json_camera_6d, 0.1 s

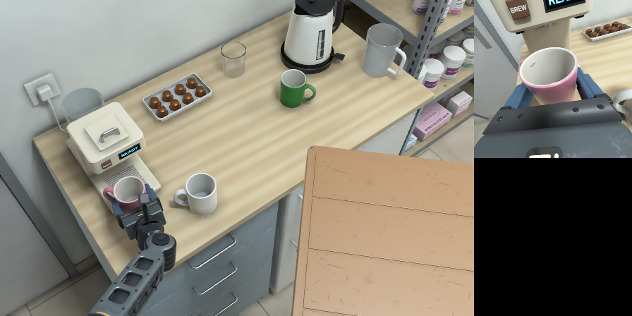R -270 101 1295, -44 -49 75, 88 -39 26, 81. Camera 1196, -1 -59 -81
{"arm": {"position": [-0.270, 0.101, 1.295], "rotation": [-0.163, -0.777, -0.608, 0.884, -0.389, 0.260], "gripper": 0.081}}

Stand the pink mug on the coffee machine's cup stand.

{"arm": {"position": [-0.281, 0.080, 1.309], "rotation": [-0.162, -0.777, -0.609, 0.883, -0.389, 0.261], "gripper": 0.071}}
